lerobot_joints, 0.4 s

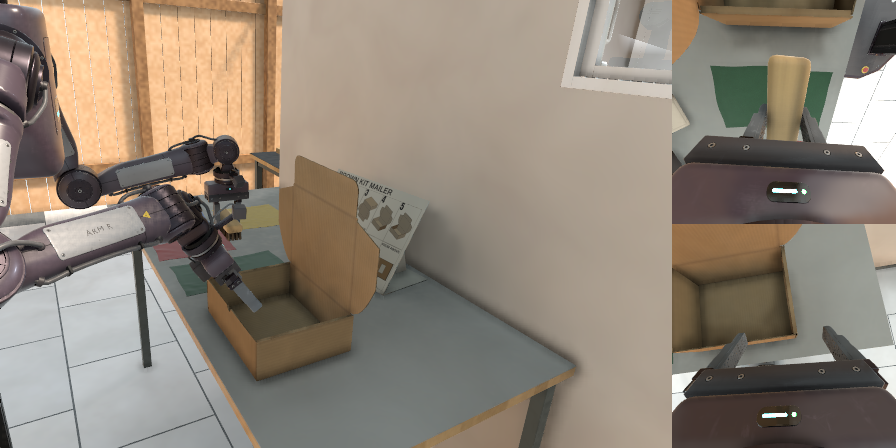R joints -16 52 -16 129 -32 -59 80, 411 -234 1006, 57 1 -82, 0 -100 -1, 110. L joints 12 -3 1 93 -14 -105 -77, 501 189 986, 1 1 -100, -100 0 -1, 44. Torso joints 904. Base. Camera 149 -1042 1461, 46 82 -34, 88 -47 6
{"right_j1.pos": -16.2, "right_j2.pos": 51.7, "right_j3.pos": -15.8, "right_j4.pos": 129.1, "right_j5.pos": -31.9, "right_j6.pos": -59.4, "right_j7.pos": 79.9, "right_grip.pos": 100, "left_j1.pos": 12.3, "left_j2.pos": -3.4, "left_j3.pos": 1.0, "left_j4.pos": 92.9, "left_j5.pos": -13.7, "left_j6.pos": -105.4, "left_j7.pos": -77.0, "left_grip.pos": 40, "t1.pos": 904.3, "forward.pos": 0.0, "left.pos": 0.0, "turn_left.pos": 0.0}

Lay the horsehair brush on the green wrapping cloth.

{"right_j1.pos": -17.8, "right_j2.pos": 53.1, "right_j3.pos": -15.1, "right_j4.pos": 129.9, "right_j5.pos": -30.7, "right_j6.pos": -58.5, "right_j7.pos": 80.1, "right_grip.pos": 100, "left_j1.pos": 11.6, "left_j2.pos": -3.5, "left_j3.pos": 0.6, "left_j4.pos": 94.3, "left_j5.pos": -13.7, "left_j6.pos": -105.9, "left_j7.pos": -76.6, "left_grip.pos": 33, "t1.pos": 904.3, "forward.pos": 64.6, "left.pos": 66.1, "turn_left.pos": 0.0}
